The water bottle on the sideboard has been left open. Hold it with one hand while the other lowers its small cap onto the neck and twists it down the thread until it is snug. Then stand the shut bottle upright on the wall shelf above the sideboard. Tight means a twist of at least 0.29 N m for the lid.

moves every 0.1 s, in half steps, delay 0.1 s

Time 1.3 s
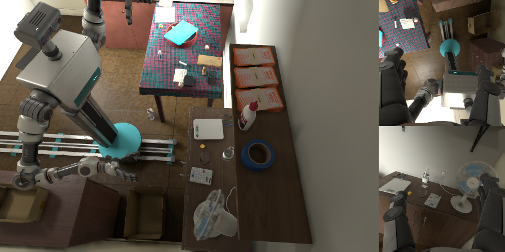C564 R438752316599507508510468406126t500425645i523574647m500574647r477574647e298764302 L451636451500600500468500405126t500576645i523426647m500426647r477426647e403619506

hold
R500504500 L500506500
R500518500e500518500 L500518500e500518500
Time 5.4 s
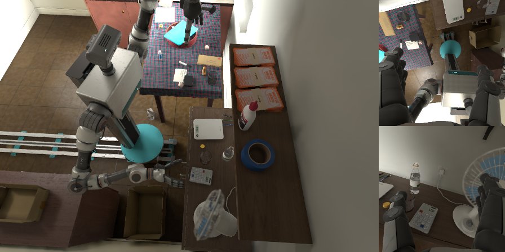C564 R495775312600507507509468406126t500425645i523574647m500574647r477574647e355786299 L509658447500600500468500405126t500576645i523426647m500426647r477426647e461642502

R521512506502494505500t500505500i500495500m500495500r500495500 L497556475500482500500t500493500i500507500m500507500r500507500e520514525
R525514507502494505500 L495576468500476500500t500488500i500512500m500512500r500512500e532520529
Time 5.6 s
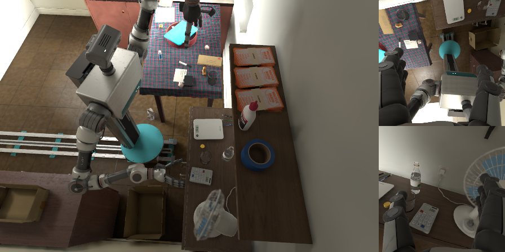C564 R497775312599508508511469406126t500425645i523573647m500573647r477573647e356786299 L508662445500600500473500404126t500575645i523427647m500427647r477427647e462642503

R527516508502494505500t500504500i500496500m500496500r500496500 L492588460500470500500t500489500i500512500m500512500r500512500e543526527
R530518511502492507500t500503500i500496500m500496500r500496500 L491598456499466502500t500490500i500511500m500511500r500511500e556532522
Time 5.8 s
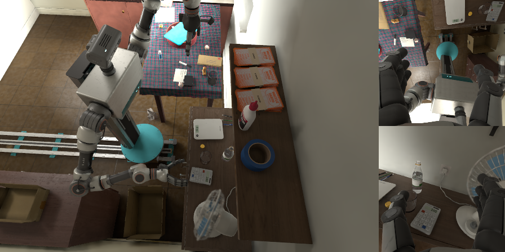C564 R499777313599510511513470406122t500429645i523569647m500569647r477569647e358785297 L508672441500600501482501402115t500567645i523435647m500435647r477435647e465644506

R532520510503490508500i500499500m500499500r500499500 L493606452497462501500t500493500i500511500m500511500r500511500e567540515
R536520512503490508500t500508502i500496501m500496501r500496501 L500612451498462499500t500494500i500511500m500511500r500511500e575550505
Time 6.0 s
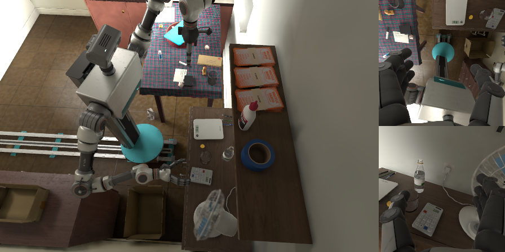C564 R503779315598512514517471406118t500431645i523567647m500567647r477567647e362784294 L507683436500600501496501400104t500562645i523441647m500441647r477441647e471648508

R539522515503490508500t500500499i500499499m500499499r500499499 L508610452498462499500t500494500i500511500m500511500r500511500e568548490
R544524515505488510500t500505501i500497500m500497500r500497500 L517608451499462502500t500493500i500511500m500511500r500511500e550532476
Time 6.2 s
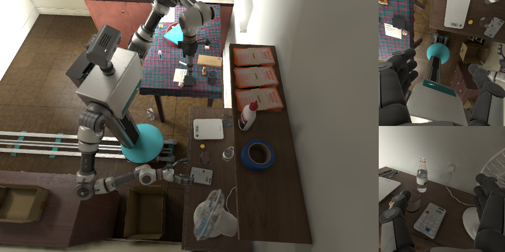C564 R507782316597515518522473406115t500433646i523566647m500566647r477566647e366782292 L507696431501600501511500401094t500559646i523448647m500448647r477448647e480653509

R544526515505488510500t500516502i500492501m500492501r500492501 L523608451499462502500t500492499i500511500m500511500r500511500e541524466
R544526515505488510500t500499499i500501500m500501500r500501500 L530606449498462499500t500491499i500505500m500505500r500505500e549536463
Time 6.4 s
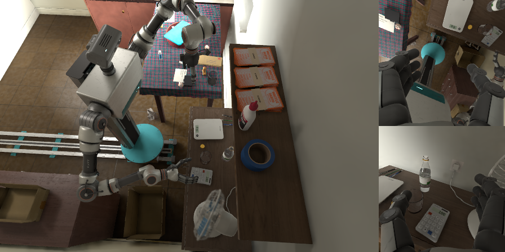C564 R512784318596518523527476407112t500435646i523564647m500564647r477564647e372780289 L509708425500600501525501403084t500556646i523454647m500454647r477454647e485657506

R546526515505488510500 L536606452498464499500t500490500i500505500m500505500r500505500
R546526515505488510500 L538606452499462502500t500490500i500504500m500504500r500504500
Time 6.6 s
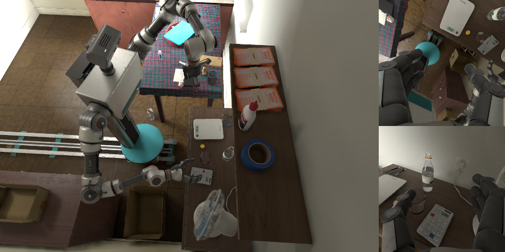C564 R517788320594521528532479408105t500440647i523562648m500562648r477562648e378777287 L512719420500600501539500408075t500551645i523458647m500458647r477458647e491660502

R545526517505488510500 L534606451500460500500t500490500e541538449
R545526517505488510500 L528608451498460499500t500493499i500505499m500505499r500505499e543546450
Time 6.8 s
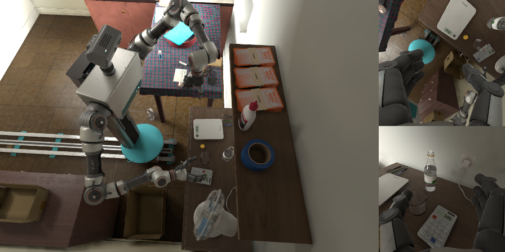C564 R522791322592524532537482409113t500434645i523565647m500565647r477565647e384775285 L516731415499600501552501415068t500546645i523461647m500461647r477461647e495664496

R545526517503488510500 L525610452498458499500t500500499i500501500m500501500r500501500e537544448
R545526517502488511500 L525610452499458497500t500499500i500501500m500501500r500501500e538554446
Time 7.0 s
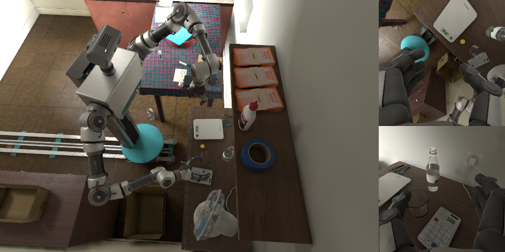C564 R527794324589526537542485410114t500433645i523565647m500565647r477565647e391771283 L519744409499600500565501424061t500541645i523463646m500463646r477463646e500669490

R545526517505488510500 L521610450499458497500t500498500i500499500m500499500r500499500e537562443
R545526517505488510500 L519610451498456499500e533564442
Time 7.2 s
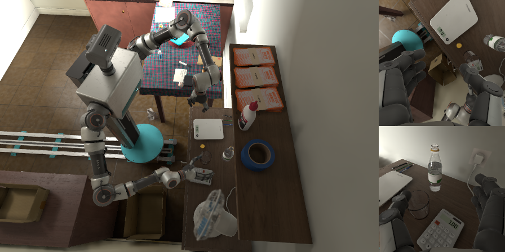C564 R534798327586530543547488413114t500433645i523565647m500565647r477565647e403765282 L522759402500600500579500438061t500542645i523463647m500463647r477463647e506679481

R542528518503488510500 L519610451500456500500t500498500e530570443
R542528520503490510500 L519610451500456500500e525572441
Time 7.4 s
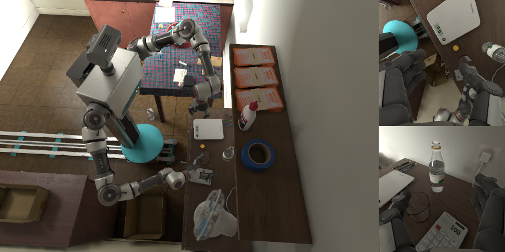C564 R538800328583531546551491414114t500433645i523565647m500565647r477565647e407762281 L523768398500600500586501449060t500540645i523462646m500462646r477462646e508683478

R540526520503490510500 L519610451499456497500e522580444
R536524518503492508500 L517610451499458497500e516584442
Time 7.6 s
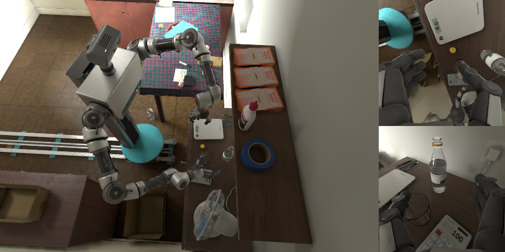C564 R542803330580533550554494416114t500433645i523565647m500565647r477565647e415757282 L525780392499600501593501464060t500540645i523462646m500462646r477462646e511691471

R531524519502494507500 L517612451498458499500e511590442
R525522518500494506500 L517610451499456497500e506596445
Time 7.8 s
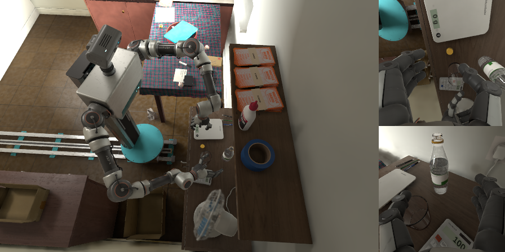C564 R546806332578535552557496418114t500433645i523565647m500565647r477565647e422753284 L526793387499600500598501479060t500540645i523462646m500462646r477462646e513701464

R523520518500494504500 L516608453501456498500e494586442
R521518517500496504500 L516598459501460498500e490584449
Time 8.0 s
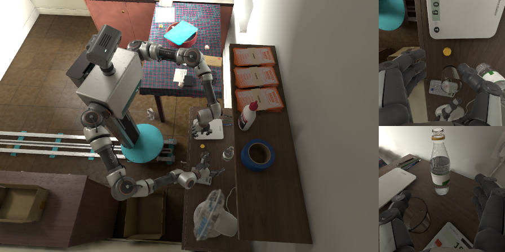C564 R549809335575536555559498420114t500433645i523565647m500565647r477565647e430750287 L528808380499600500600501501060t500540645i523462646m500462646r477462646e513716454

R518516513500496504500 L514584465499466497500e491582462
R515514512501496503500 L510570474499472497500
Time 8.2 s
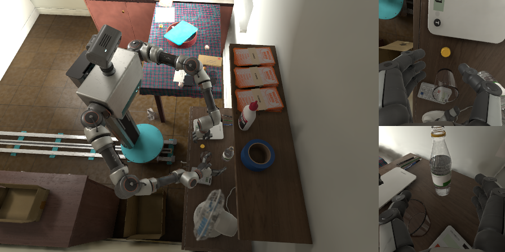C564 R551810336574537556560499420114t500433645i523565647m500565647r477565647e432750288 L529815377499600501599501511060t500540645i523462646m500462646r477462646e512721452

R513510511 L509552482499478497500
R506506507 L506528490499488497500
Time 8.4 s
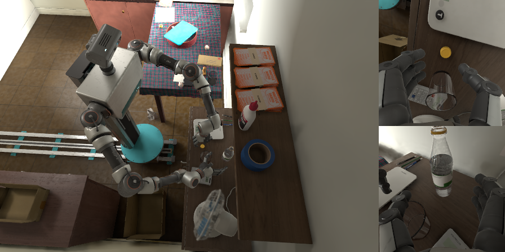C564 R553812338573537557561500421114t500433645i523565647m500565647r477565647e436750291 L530824374499600500597501523060t500540645i523462646m500462646r477462646e510731447

hold
hold
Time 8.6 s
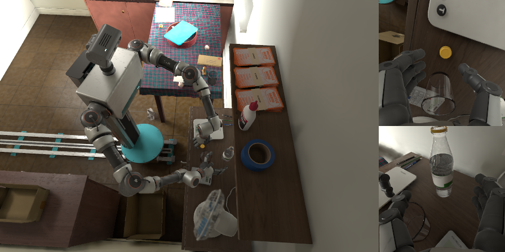C564 R553812338573537557561500421114t500433645i523565647m500565647r477565647e436750291 L530825373500600500597500524060t500540645i523462646m500462646r477462646e510732446

L502498501500500500500
R502500501 L502500501
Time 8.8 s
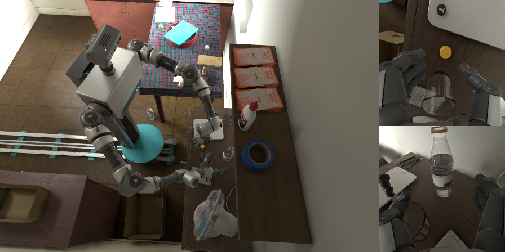C564 R553812338573537557561499421114t500433645i523565647m500565647r477565647e436750291 L530825373500600500597500524060t500540645i523462646m500462646r477462646e510732446

hold
R502502501t500503500i500498500m500498500r500498500 L502502501t500497500i500503500m500503500r500503500
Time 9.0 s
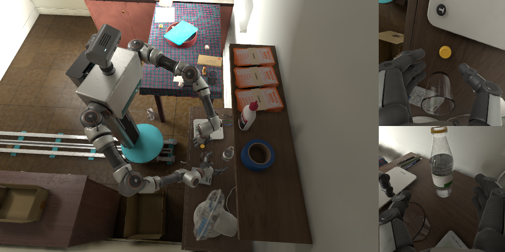C564 R553812338573537557561499421114t500433645i523565647m500565647r477565647e436750291 L530825373500600500597500524060t500540645i523462646m500462646r477462646e510732446

R514508509t500509500i500493500m500493500r500493500 L504512501t500495500i500505500m500505500r500505500
R528514522501500503500t500512500i500489500m500489500r500489500 L507524503t500495500
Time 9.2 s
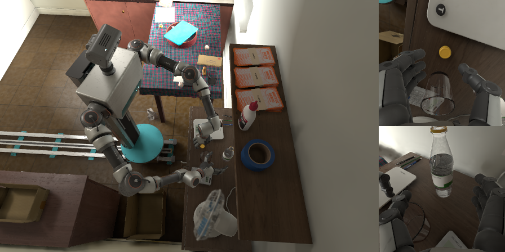C564 R554812338573537557561499421112t500434645i523564647m500564647r477564647e437750292 L531825373500600500597500524058t500539645i523463646m500463646r477463646e510732446

R538520530t500510500i500489500m500489500r500489500 L509534505t500499500i500501500m500501500r500501500
R545524532500500500500t500501501i500501500m500501500r500501500 L509540505t500491499i500504500m500504500r500504500e497540501
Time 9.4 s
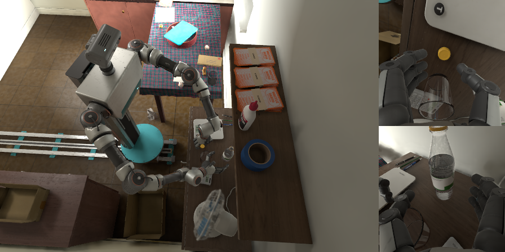C564 R558814341573538557562501421098t500442645i523557647m500557647r477557647e440751294 L531828374500600500597500524053t500536645i523466646m500466646r477466646e509734446

R547526533t500513502i500495501m500495501r500495501 L506538502t500498500i500502500m500502500r500502500e496540500
R544524532500500500500t500498500i500498500m500498500r500498500 L504536501t500493499i500504500m500504500r500504500
